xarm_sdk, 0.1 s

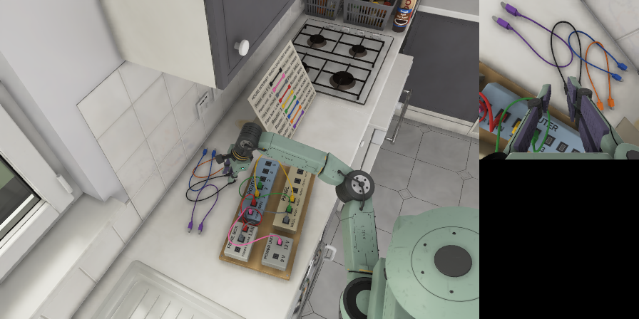R 744 -339 125, 34 2 -94, 57 -80 19, 26. Base. Camera 397 353 1197, 25 -56 -79, -94 -33 -6
arm.set_servo_cartesian([743.9, -339.5, 125.0, 168.5, -16.6, 38.9])
arm.set_gripper_position(185)
base.move(0.0, 0.0, 0.0)

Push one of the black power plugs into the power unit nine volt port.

arm.set_servo_cartesian([763.1, -358.6, 96.6, 173.4, -2.3, 45.2])
base.move(-0.2, 0.1, 0.0)
